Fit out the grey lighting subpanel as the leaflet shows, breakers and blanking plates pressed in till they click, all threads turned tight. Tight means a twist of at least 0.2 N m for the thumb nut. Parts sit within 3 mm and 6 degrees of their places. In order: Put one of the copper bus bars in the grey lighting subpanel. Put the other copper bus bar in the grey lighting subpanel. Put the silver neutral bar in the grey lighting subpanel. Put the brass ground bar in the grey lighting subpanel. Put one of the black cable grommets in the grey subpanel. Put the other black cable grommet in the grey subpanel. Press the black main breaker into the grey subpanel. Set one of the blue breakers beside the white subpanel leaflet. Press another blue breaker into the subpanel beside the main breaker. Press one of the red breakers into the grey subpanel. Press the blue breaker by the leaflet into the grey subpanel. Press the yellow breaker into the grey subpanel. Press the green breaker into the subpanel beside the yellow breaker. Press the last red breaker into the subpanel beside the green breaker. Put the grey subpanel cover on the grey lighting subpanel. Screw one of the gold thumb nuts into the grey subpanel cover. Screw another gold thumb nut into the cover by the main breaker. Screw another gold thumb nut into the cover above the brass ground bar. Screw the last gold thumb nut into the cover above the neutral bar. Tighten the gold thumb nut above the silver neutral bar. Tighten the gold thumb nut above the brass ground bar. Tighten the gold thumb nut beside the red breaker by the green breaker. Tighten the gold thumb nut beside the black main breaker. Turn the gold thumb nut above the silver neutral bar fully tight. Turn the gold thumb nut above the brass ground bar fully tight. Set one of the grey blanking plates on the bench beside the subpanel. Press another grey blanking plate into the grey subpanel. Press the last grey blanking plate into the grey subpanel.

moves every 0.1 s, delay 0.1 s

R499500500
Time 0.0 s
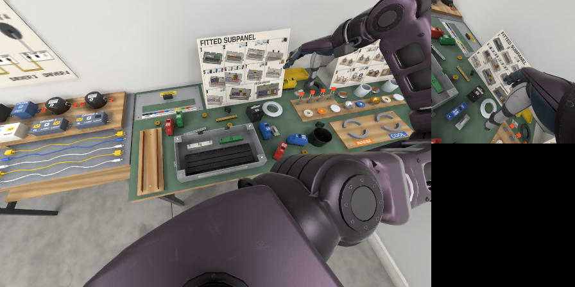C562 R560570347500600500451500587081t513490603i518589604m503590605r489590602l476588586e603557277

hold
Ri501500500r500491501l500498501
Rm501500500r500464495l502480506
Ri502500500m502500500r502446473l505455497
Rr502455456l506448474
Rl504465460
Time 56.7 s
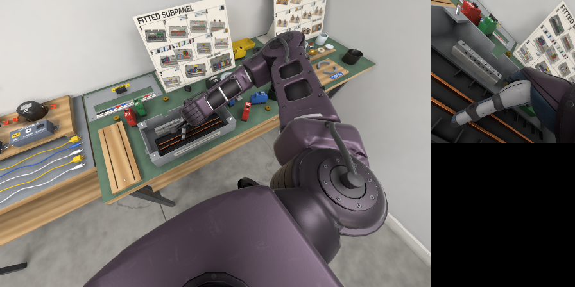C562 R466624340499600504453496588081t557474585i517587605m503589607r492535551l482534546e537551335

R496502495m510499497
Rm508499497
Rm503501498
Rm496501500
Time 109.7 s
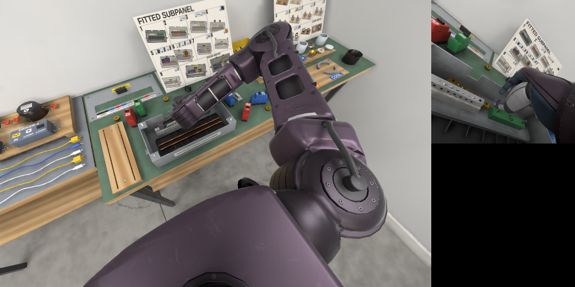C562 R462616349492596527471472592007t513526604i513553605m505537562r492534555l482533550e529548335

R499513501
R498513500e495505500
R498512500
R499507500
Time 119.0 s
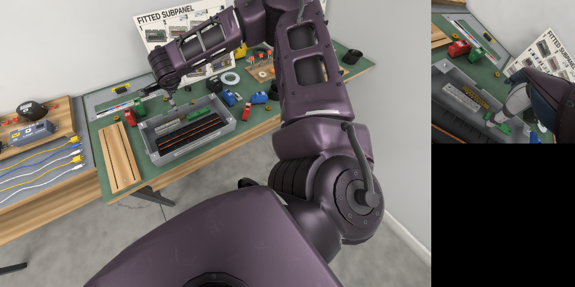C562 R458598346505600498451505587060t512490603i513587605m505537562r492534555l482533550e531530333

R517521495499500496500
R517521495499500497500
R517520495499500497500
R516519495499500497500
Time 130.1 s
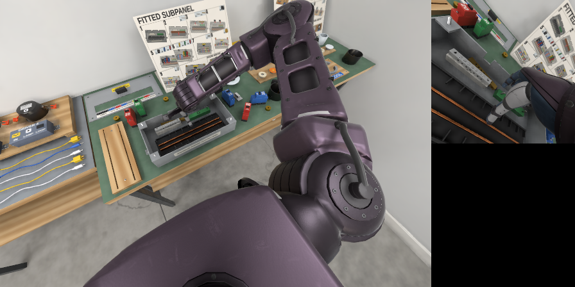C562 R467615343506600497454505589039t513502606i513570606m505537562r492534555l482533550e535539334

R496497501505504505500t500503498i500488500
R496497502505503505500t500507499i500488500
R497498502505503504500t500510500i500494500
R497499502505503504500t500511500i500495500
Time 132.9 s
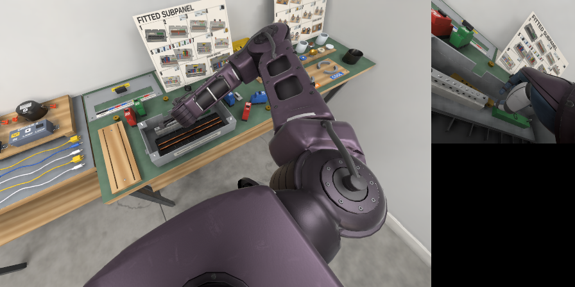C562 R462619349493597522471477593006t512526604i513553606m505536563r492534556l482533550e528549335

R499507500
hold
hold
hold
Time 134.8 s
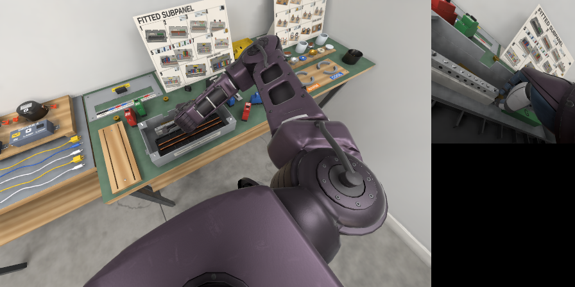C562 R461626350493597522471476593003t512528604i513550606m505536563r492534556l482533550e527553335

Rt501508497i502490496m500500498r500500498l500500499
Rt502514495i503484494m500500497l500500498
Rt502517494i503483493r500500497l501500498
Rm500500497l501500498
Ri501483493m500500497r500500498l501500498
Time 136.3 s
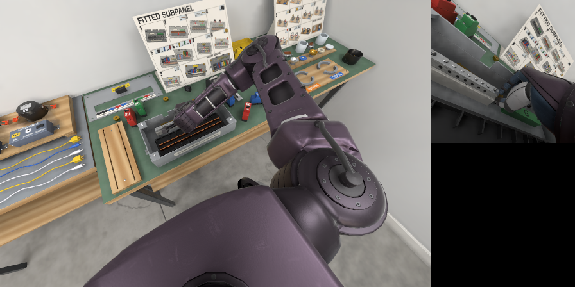C562 R461626350495597523470477593000t513530604i515549606m505537553r492534548l482534544e525552335

R498493498502500494500r499501499l500501499
R497493498502500493500
R497493498503500493500e484487499
R497493498503500493500e480483498
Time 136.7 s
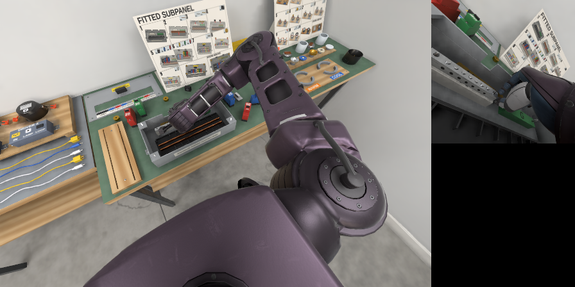C562 R461624350504597526468477592001t513530604i515549606m505538553r491535547l482535543e520549334

R497492498503500493500
R497492498502500493500e480479496
R498495499502500495500e483484496
R499496499501500497500e489488497
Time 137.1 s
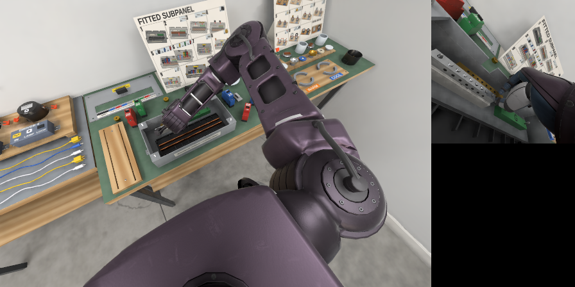C562 R460622350513595529466477591001t513530604i515549605m505538553r491535547l482535543e513543333

hold
R500499499500500499500
hold
hold
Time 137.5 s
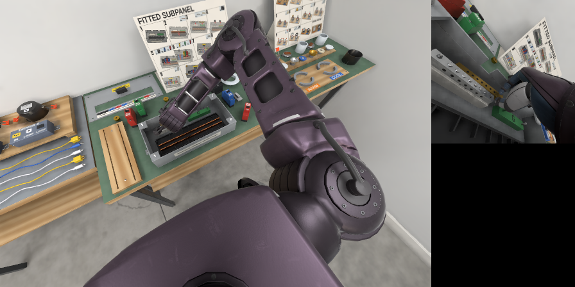C562 R460621350515594530465477591001t513530604i515549605m505538553r491535547l482535543e512542333

Rt503516494i501483493r500501500
hold
hold
R501499499
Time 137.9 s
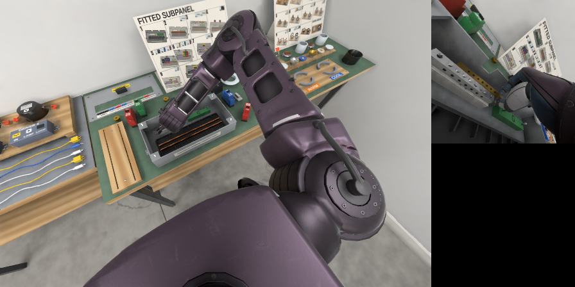C562 R460621350515594530465477591001t514530604i513549605m505537552r491536547l482535543e512542333

R503499499500501500500
R504499500
R505499501501502500500
R505499501501502500500e501496500
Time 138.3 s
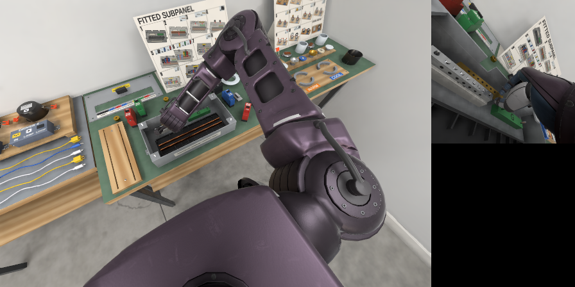C562 R462621350515594530467477591001t514530604i513549605m505537552r491536547l482535543e513542333

R505499500500502500500e499494499
R503499499
R502499499500502501500
R502500499500501501500
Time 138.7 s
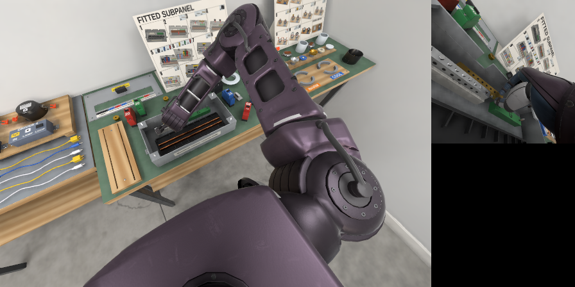C562 R464620351515594529469477592001t514530604i514549605m505537552r491536547l482535543e513540333

R502501499499500502500
R501501499
hold
hold
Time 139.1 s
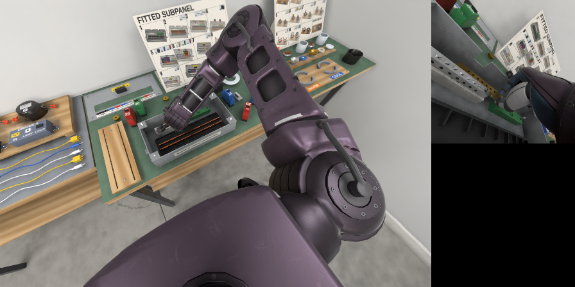C562 R464621351514595528469477592001t514530604i514549605m505537552r491536547l482535543e514540333

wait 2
R499500499t501508497i501491497
Rt500499500i500499500
Rt500498500i500502500
Rt500497500i500503500
hold
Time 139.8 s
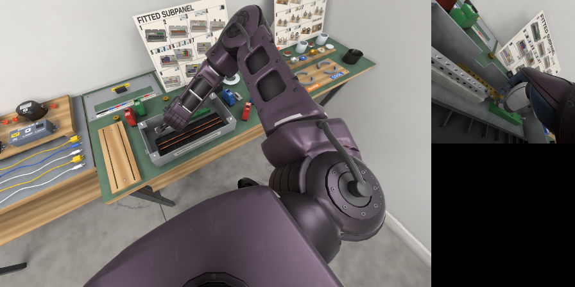C562 R464621351514595528469477592004t513527604i513550606m505537552r491536547l482535543e514540333

hold
Ri500502500m500499502r500500501l500499502
Rm500499503r500497503l500498503
Rm500499507r500498505l500498505
Rt499499501m500501505r500499503
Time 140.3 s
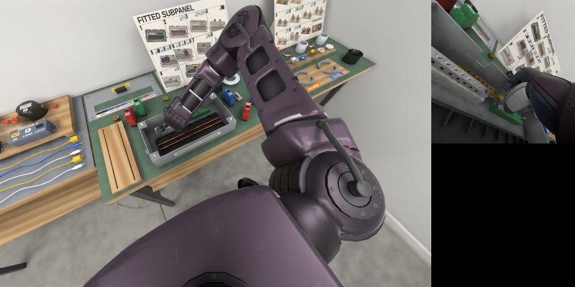C562 R464621351514595528469477592007t513526604i513554606m505536556r491534550l481533546e514540333

Ri499500500m500500503r500500502
Rm500500502r500500502
Rm500500502l501500501
Rr500500502l501500501
Rm500500502r500500502l501500501
R500500499500500501500l500500501
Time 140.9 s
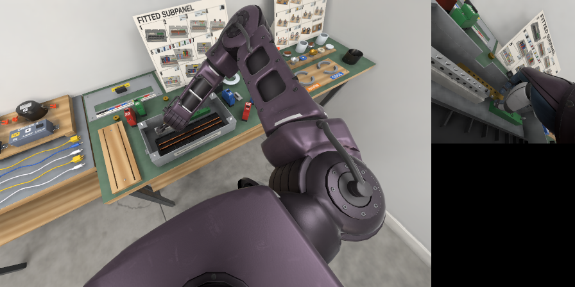C562 R464621351514595528469477592007t513526605i513554606m506537561r492534554l482533549e514540333

R501501500497500504500l500500501
R502502500494500508500r500500501
R502502501492500510500t500499500
R502503501493499509500
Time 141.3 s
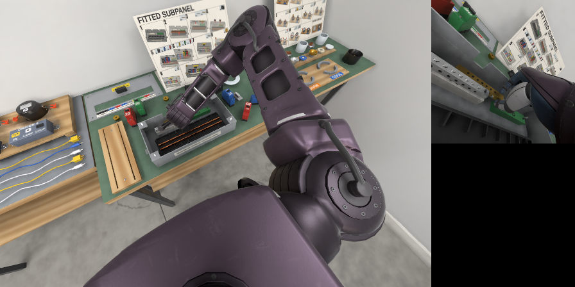C562 R464621351505597522471480594006t512526604i513554606m506536561r492534555l482533550e520541335

R501503501496499505500t500497500
hold
Rt500497500
hold
Rt501497501
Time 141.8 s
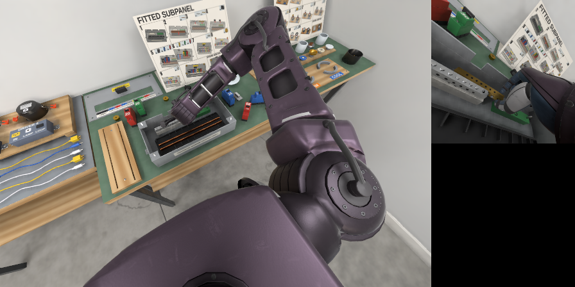C562 R464621351500598518471483594007t512526604i513554606m506536561r492534555l482533550e523541335

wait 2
R500501499501500502500t501496501
R499500499501500503500
R497501498502499504500
R494502497502499505500t501498501m500500501
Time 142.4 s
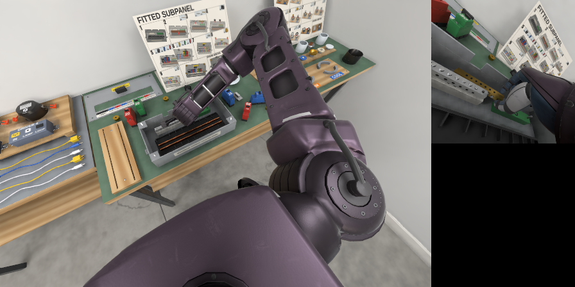C562 R464621351497598519472481594010t513523605i513554606m506536561r492534555l482533550e524542335

R494503497502499504500t500501500
R496503498502500502500t500502500
R498502499
hold
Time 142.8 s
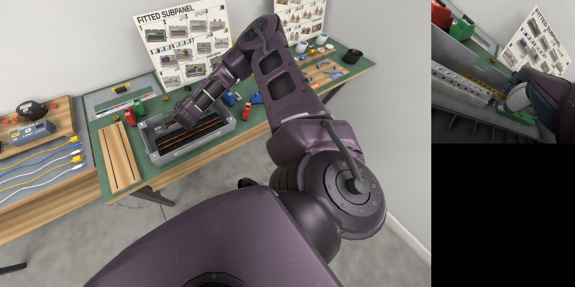C562 R462622350493597522472477593008t513524605i513553605m506536562r492534555l482533550e523544335

hold
Ri500501500
hold
hold
Rt500506500i501495500
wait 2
R500500499t500502499
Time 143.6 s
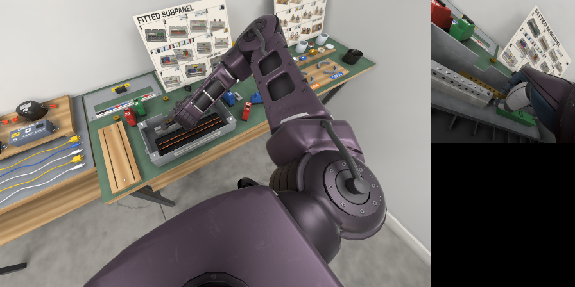C562 R462623350493597522472477593003t513528605i513550606m506536562r492534555l482533550e523544335

Rt500509497i501492497m500500499r500500499l500500499
Rt501516494i502485494m500500497r500500497l501500498
Rt502520492i504480491
Rm500500497l501500498
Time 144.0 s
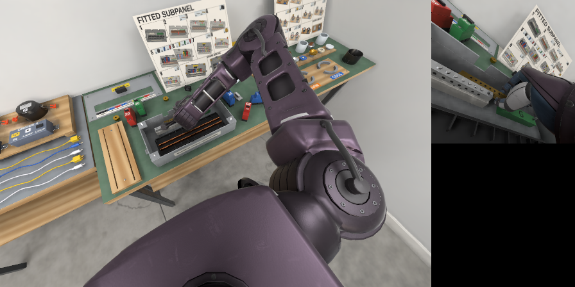C562 R462623350493597522472477593001t513529604i513549605m506536560r492534553l482533548e523544335

Ri504482492m500500497r500500498l501500498
Rr500500498
Rm500500497r500500498l500500498
hold
Rm500500497r500500498l500500498
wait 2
R499497499499500500500m500501498r500501498l500501499e500494500
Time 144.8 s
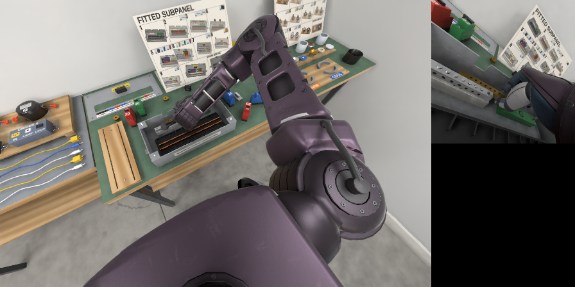C562 R462623350493597522472477593000t513530604i513549605m506537554r492533549l482533545e523544335

R499494499499499499500
R498491500498498499500
R498491500496497499500
R497490501494497498500
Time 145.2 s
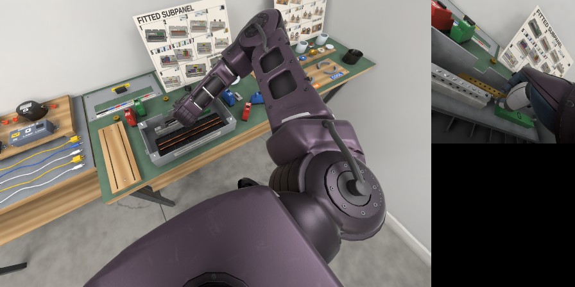C562 R462620351494598518469481593001t513530604i513549605m506538553r492534548l482534544e524541335

R497489501493496497500e509491500
R496489501494496497500r500501499l500501499e509494500
R496489502494496498500e509496500
R496490502494496498500e506494499
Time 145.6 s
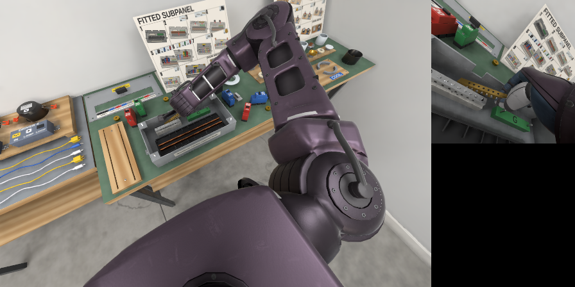C562 R461617351497600509464491593001t513529604i513548605m506538553r492535547l482535543e527539335

R496490502494496498500e505493499
R497494500e505499500
Re502499500
hold
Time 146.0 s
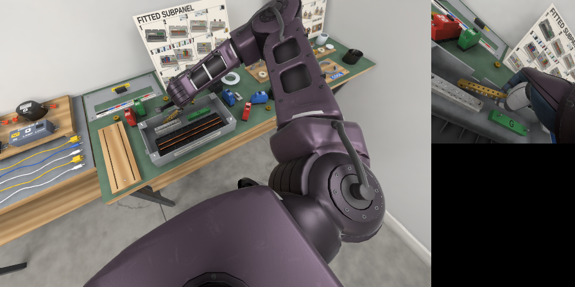C562 R460614351499600503461496592001t513529604i514548605m506538553r492535547l482535543e528537334

hold
hold
R500493499
R500487499e507498500
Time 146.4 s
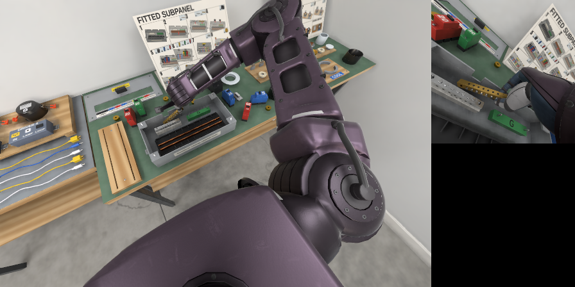C562 R460613351499600503461496592001t513529604i514548605m506538553r492535547l482535543e528536334

R500484499e509499500
R500484498e509500500
R499484498e505494499
R499484499e505493499
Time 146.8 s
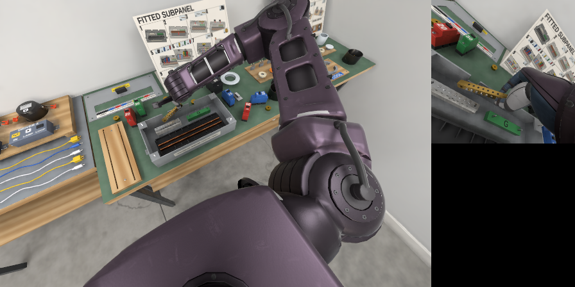C562 R460607351498600504461496592001t513529604i514548605m506538553r492535547l482535543e531535334

R499484499e503490498
R500483499
R500483498
R500482499
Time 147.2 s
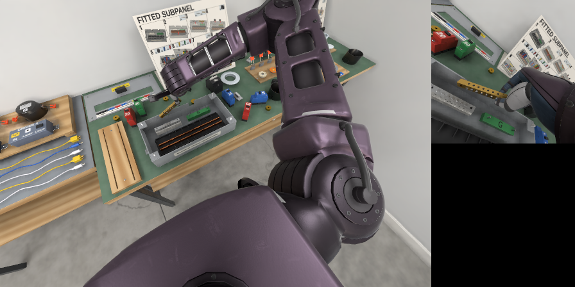C562 R460601351498600504461496592001t513529604i514548605m506538553r492535547l482535543e533531333

R499481499
R499480499
R499480499
R499480500
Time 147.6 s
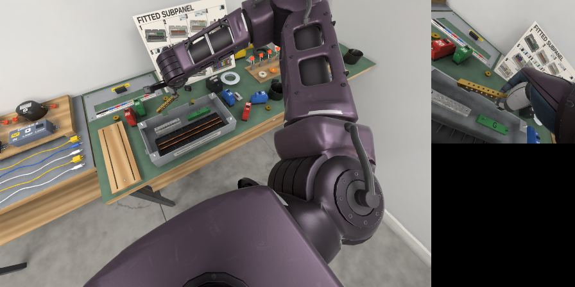C562 R460593352498600504461496592001t513529604i514548605m506538553r492535547l482535543e534527332

R500480499
R500481499
R499487499e502492498
Re501495499
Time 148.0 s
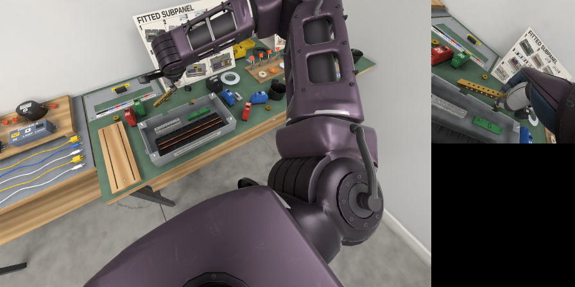C562 R460587352498600504461496592001t513529604i514548605m506538553r492535547l482535543e535524331

Rt504519492r499501500
hold
hold
R498499501501496497500
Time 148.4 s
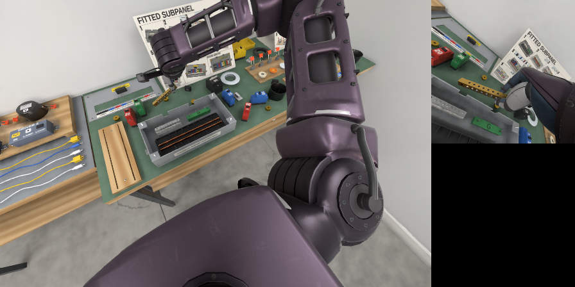C562 R459587352498600504461496592001t514529604i514548605m506538553r491536547l482535543e535524331

R497500503503492494500
R495500505506489491500
R494501506507487490500
R494501507508486489500
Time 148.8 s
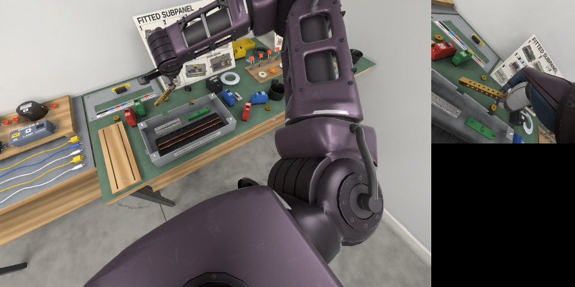C562 R458587355509599510448496585001t514529604i514548605m506538553r491536547l482535543e532523331

R495501507509485489500e489494498
R495500507510485490500
R494500506510486491500
R495501507510486491500
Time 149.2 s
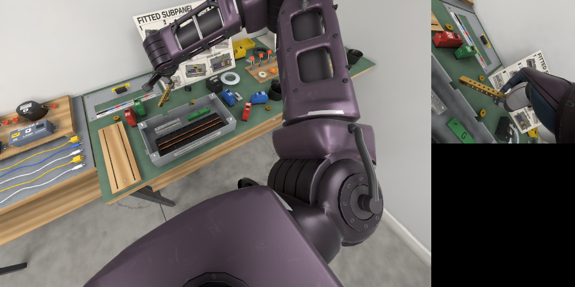C562 R457588358519595526431494572001t514529604i514548605m506538553r491536547l482535543e528521331

R495502507510486492500
R495502506511485492500t501519493
R495501506511485493500
R495501506512486494500e501509503
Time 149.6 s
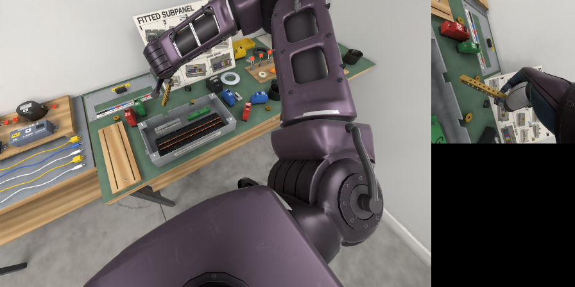C562 R455588362523587544417494555001t514529604i514548605m506538553r491536547l482535543e526522331

R496501507512486494500e504511504
R497502506513486495500
R496501506513486496500e506510503
R496502506513486496500e508515504
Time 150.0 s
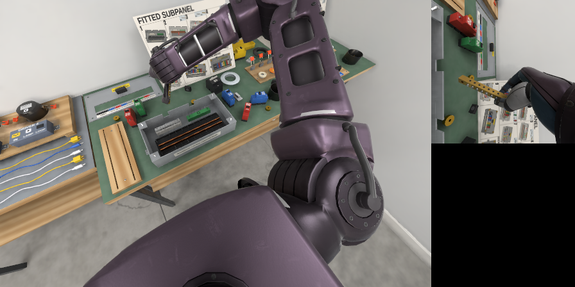C562 R453589366518576562407492537001t513529604i514548605m506538553r491536547l482535543e527526332

R496502507513486496500e509515504
R497502507513486497500e509512503
R497502507514486498500e508509502
R497504507514486499500e510514503
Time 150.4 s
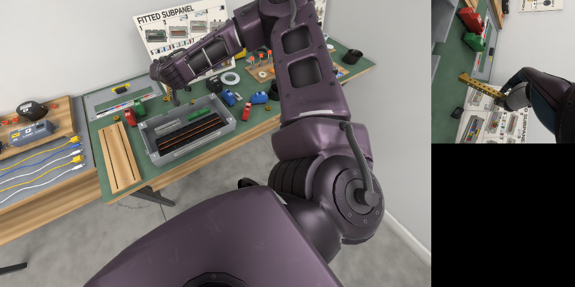C562 R452590370508563577402492517001t513529604i514548605m506538553r491536547l482535543e530531333

R497505507513486500500e513520503
R497510507512486501500e515528503
R498515507511488501500e513529502
R499521504508492501500
